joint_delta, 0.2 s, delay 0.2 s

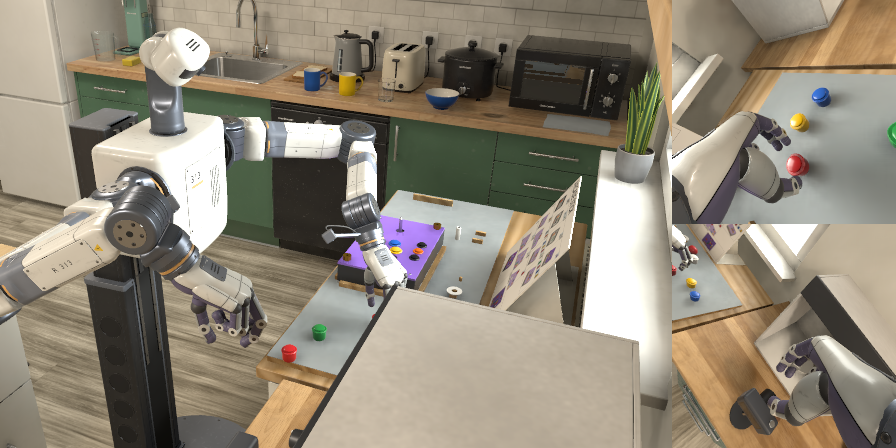R joints 98 95 -67 105 103 -84 -8, 421 -480 317, 0 0 -100, 94 35 0, 35, tips 15 22 124, 23 72 126, 6 72 125, -10 41 66, -21 39 60. L joints 84 35 -97 109 55 -54 48, 533 30 66, 0 0 -100, -79 61 0, 44, tips 16 -17 125, 23 -76 125, 7 -77 125, -10 -40 66, -21 -39 59. Torso joints 702. Camera 796 -1181 897, -26 85 -45, 95 31 2

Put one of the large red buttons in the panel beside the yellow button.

R500501500500500500500501t501499501i500501500m500500500r500500500l500500500 L471495492487467516506501t500500500i500500500m500500500r500500500l500500500
